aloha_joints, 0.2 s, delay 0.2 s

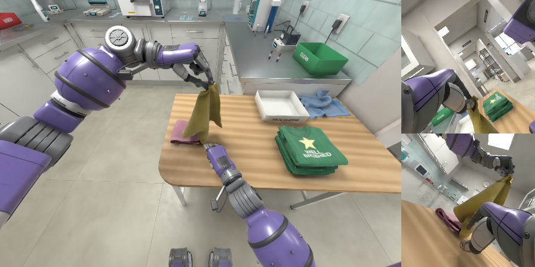R joints 8 18 -28 122 -23 -20 27, 431 -28 844, 65 24 -72, 64 33 69, 17, tips 15 24 124, 15 69 125, 7 43 75, -10 40 66. L joints 86 32 -47 88 126 -64 -58, 503 -18 1103, -6 -67 -74, 7 74 -67, 0, tips 18 -41 123, 16 -57 125, 6 -45 63, -11 -43 56. Torso joints 433. Base. Head 0 52. Camera 161 0 1309, 62 0 -78, 0 -100 0
[1.505, 0.564, -0.812, 1.529, 2.200, -1.117, -1.006, 0.00, 0.018, -0.041, 0.123, 0.016, -0.057, 0.125, 0.006, -0.045, 0.063, -0.011, -0.043, 0.056, 0.143, 0.314, -0.481, 2.128, -0.402, -0.341, 0.468, 0.18, 0.015, 0.024, 0.124, 0.015, 0.069, 0.125, 0.007, 0.043, 0.075, -0.010, 0.040, 0.066, 0.433, 0.000, 0.000, 0.000, -0.002, 0.902]

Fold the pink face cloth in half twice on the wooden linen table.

[1.505, 0.564, -0.812, 1.530, 2.201, -1.117, -1.006, 0.00, 0.017, -0.056, 0.117, 0.019, -0.039, 0.118, 0.006, -0.045, 0.063, -0.011, -0.043, 0.055, 0.143, 0.314, -0.481, 2.128, -0.402, -0.341, 0.468, 0.18, 0.015, 0.024, 0.124, 0.015, 0.069, 0.125, 0.007, 0.043, 0.075, -0.010, 0.040, 0.066, 0.433, 0.000, 0.000, 0.000, -0.001, 0.902]
